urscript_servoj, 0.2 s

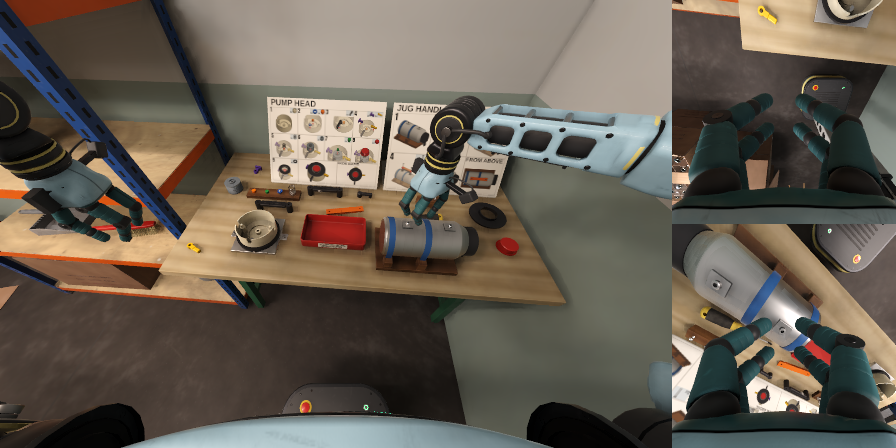R joints 112 44 -115 97 -75 80 104, 498 -201 194, 0 0 -100, -56 83 0, 23, tips 19 -20 131, 19 19 131, -19 19 131, -19 -19 131. L joints -3 104 14 112 107 -94 115, 390 400 271, 0 0 -100, 0 -100 0, 23, tips 19 19 131, 19 -19 131, -19 -19 131, -19 19 131. Torso joints 722. Base. Camera 130 1 597, 64 0 -77, 0 -100 0
servoj([1.9624, 0.7641, -2.0023, 1.6844, -1.3041, 1.3908, 1.8093]) # right
rq_move(202) # right
set_thumb([0.019, -0.020, 0.131]) # right
set_index([0.019, 0.019, 0.131]) # right
set_middle([-0.019, 0.019, 0.131]) # right
set_ring([-0.019, -0.019, 0.131]) # right
servoj([-0.0512, 1.8115, 0.2387, 1.9542, 1.8645, -1.6474, 2.0015]) # left
rq_move(204) # left
set_thumb([0.019, 0.019, 0.131]) # left
set_index([0.019, -0.019, 0.131]) # left
set_middle([-0.019, -0.019, 0.131]) # left
set_ring([-0.019, 0.019, 0.131]) # left
set_torso([0.722])
set_base([0.000, 0.000, 0.0000])

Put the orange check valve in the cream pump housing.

servoj([1.9580, 0.7564, -2.0020, 1.6722, -1.3022, 1.3909, 1.8048]) # right
rq_move(201) # right
set_thumb([0.019, -0.020, 0.130]) # right
set_index([0.019, 0.020, 0.131]) # right
set_middle([-0.019, 0.020, 0.131]) # right
set_ring([-0.019, -0.020, 0.131]) # right
servoj([-0.0687, 1.8230, 0.2448, 1.9449, 1.8706, -1.6366, 1.9952]) # left
rq_move(203) # left
set_thumb([0.019, 0.020, 0.131]) # left
set_base([0.006, 0.001, 0.0076])
